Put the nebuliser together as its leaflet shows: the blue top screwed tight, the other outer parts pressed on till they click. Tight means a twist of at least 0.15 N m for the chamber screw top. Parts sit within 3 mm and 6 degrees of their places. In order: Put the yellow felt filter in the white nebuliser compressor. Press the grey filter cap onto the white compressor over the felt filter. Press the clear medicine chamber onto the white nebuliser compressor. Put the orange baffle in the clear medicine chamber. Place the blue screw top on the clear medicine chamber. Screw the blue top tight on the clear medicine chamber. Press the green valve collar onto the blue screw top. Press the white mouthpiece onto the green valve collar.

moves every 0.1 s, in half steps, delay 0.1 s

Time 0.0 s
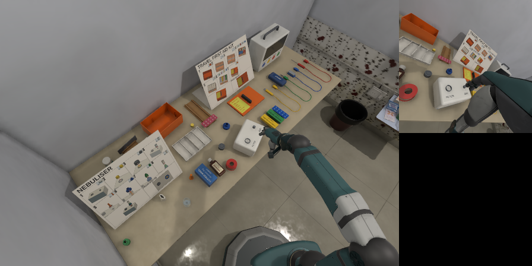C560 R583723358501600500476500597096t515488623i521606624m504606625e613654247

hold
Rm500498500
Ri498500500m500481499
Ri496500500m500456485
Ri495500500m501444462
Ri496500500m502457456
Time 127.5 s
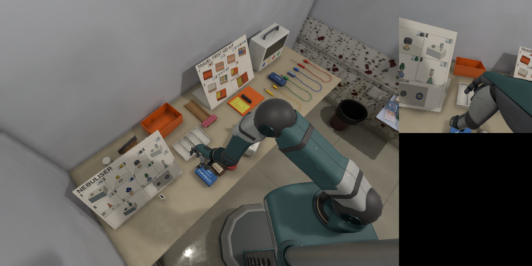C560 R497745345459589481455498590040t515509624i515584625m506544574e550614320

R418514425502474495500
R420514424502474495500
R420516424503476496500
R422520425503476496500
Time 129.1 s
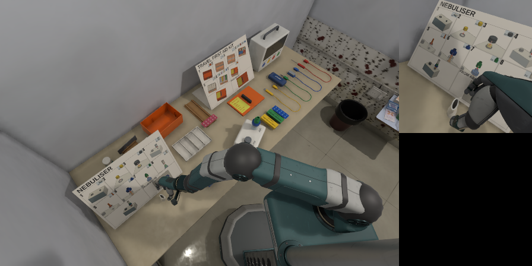C560 R462763311476593472425501566038t515510624i515583625m506544574e533635300

R493534490t500503500i500495500m500500501
R494528492501498502500t500503500i500495500
R496518496t500503500i500495500
Rt500504500
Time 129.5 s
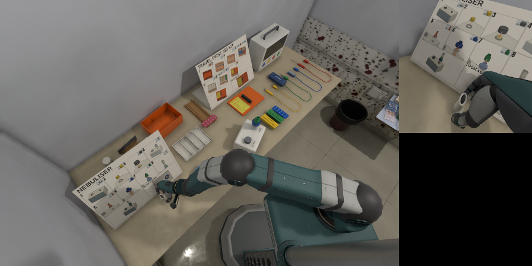C560 R460770309476593471424500565030t515515624i515577625m506544575e531642299

Rt500502500i500497500m500500499
Rt501508499i501491499m500500498
Rt500501500i500498500m500500499
Rt500503500i500496500m500500501
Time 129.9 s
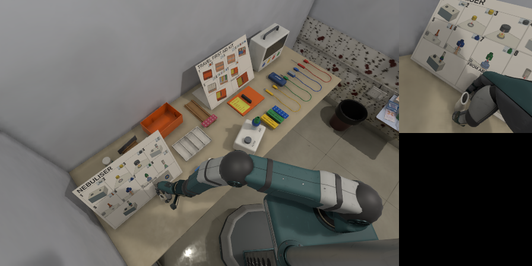C560 R460771309476593472424500565024t515519624i515572625m506543574e531643299

Rt499503500i499497500m500500501
hold
Rt500504500i500496500
Rt500504500i500496500
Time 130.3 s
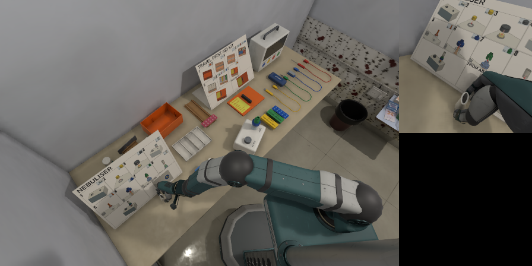C560 R460771309476593472424500565017t515524624i515567625m506543574e531643299

Ri500496500
Rt500499500i500498500
Rt500502499i500497499m500500499
Rt501504499i501496499m500500497
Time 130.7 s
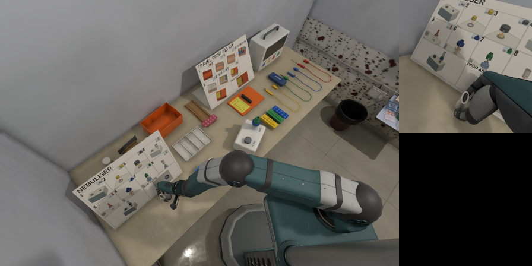C560 R459771309476593472424500565015t515525624i515565626m506543574e531643299

R500500500498502501500t501506499i501495499
R502500499495506503500m500500497
R503502501490512507500m500500497
R505502502487518513500m500500497
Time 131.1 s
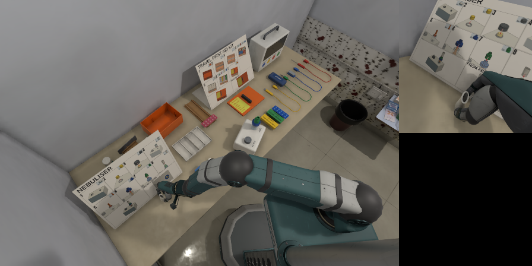C560 R460771308473592470426500567013t515526624i516564625m506543571e531644299

R505504502483522520500m500500497
R505504502480524523500
R508504503480524523500
R505504502482520522500
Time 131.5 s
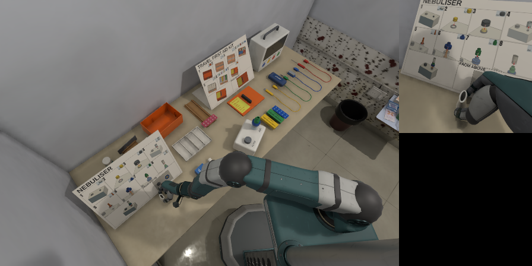C560 R460772309456583465437500578013t515526624i516564625m507544568e531646299

R505502502487514518500t500503499i500497499m500500499
R503502501492508511500t500501500i500499500
Rt500499500i500501500m500500501
R500500500t500497500i500503500m500500501
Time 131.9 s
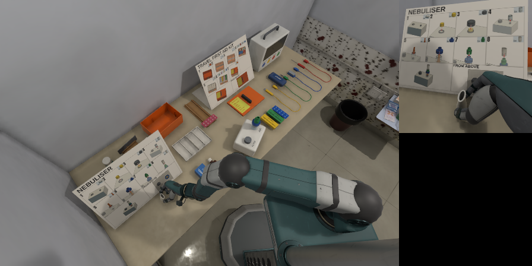C560 R460772309444574463444500583014t515526624i515565625m507544567e531650300

Rt500495500i500505500
Ri500504500
Rt500499500i500505500m500500502
Ri500503500
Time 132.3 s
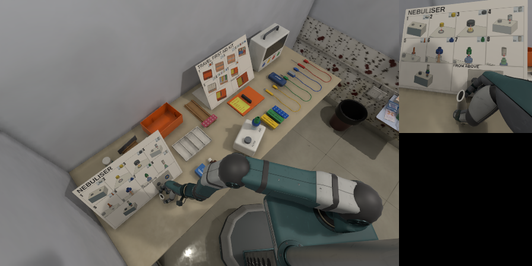C560 R460772309444574463444500583020t515521624i515569626m507544568e531650300

Rm500500505
hold
Rt500500501m500500504
hold
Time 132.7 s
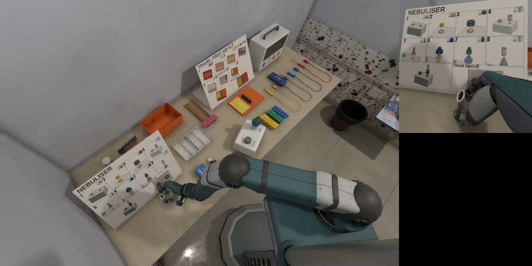C560 R460772309444574463444500583021t515522624i515572625m507543573e531650300

hold
Rt500506500i500495500
hold
Rt500506500i500495500
Rt500505500i500495500
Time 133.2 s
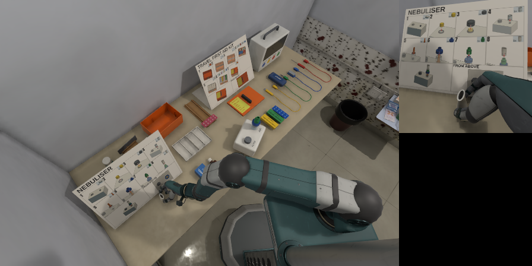C560 R460772309445574463444500583014t515527625i516568626m507543574e531650300

Rt500505500i500495500
Rt500506498i500493498
Rt501513496i502487496m500500497
Rt502518494i503482494
R501496502m500500497
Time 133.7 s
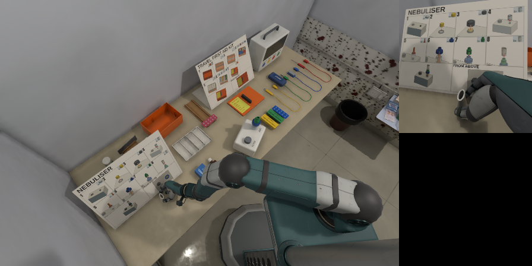C560 R460772309445574463444500583011t515529625i515566625m507543573e531650300

R506476504t501519494i502482494m500500497
R515454513500502500500m500500497
R538440530500508500500m500500497
R559438547500512500500
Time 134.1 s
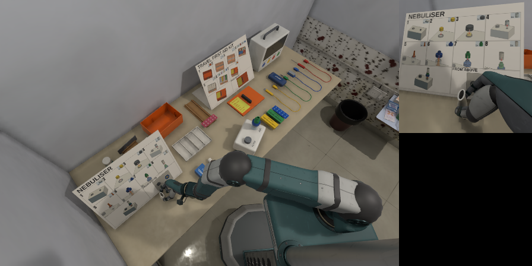C560 R461767310444574463445500584010t515530624i515565625m507544569e531645301

R574448559500516500500t502518494m500500497
R581460564500518500500
R585470567500520500500
R588474568500520500500m500500497
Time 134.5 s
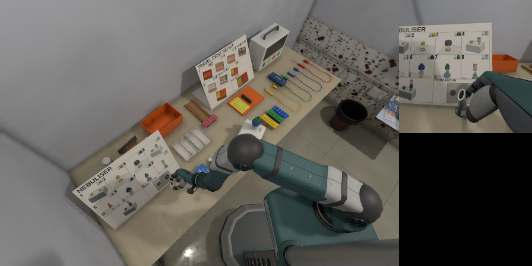C560 R476756322441574469454500589010t515530624i515565625m507544566e536632308

R589474570500520500500
R590472569500522500500
R589470567500522500500m500501499
R589468567500524500500
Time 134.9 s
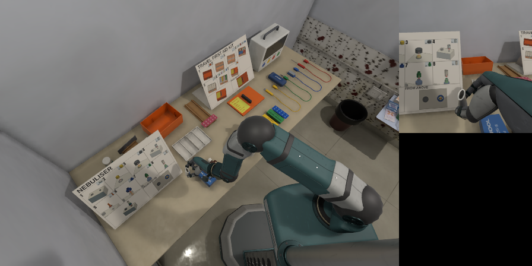C560 R494750336437574478468500595010t515530624i515565625m507544563e543625318

R589466567500524500500
R589464565500524500500
R589464565500524500500
R589466565500526500500
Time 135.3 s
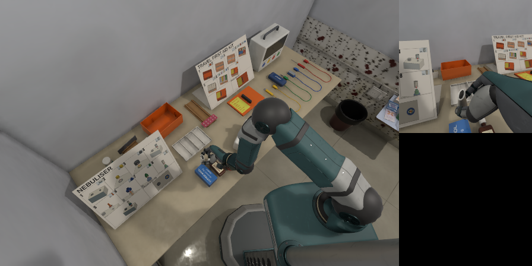C560 R512743350434574489484500599010t515530624i515565625m507545563e553618328

R589468567500526500500
R590468569500526500500
R590468569500528500500
R590470569500528500500
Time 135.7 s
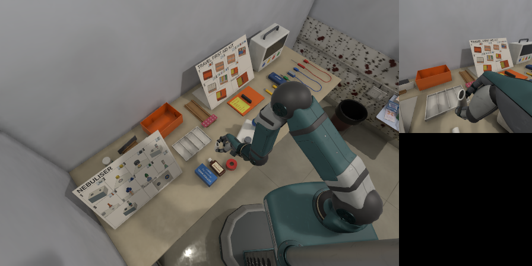C560 R530736363433574502503500600010t515530624i515565625m507545563e566611335

R589472567499526498500
R589470567499526498500
R591466566500526500500
R593466565502526499500
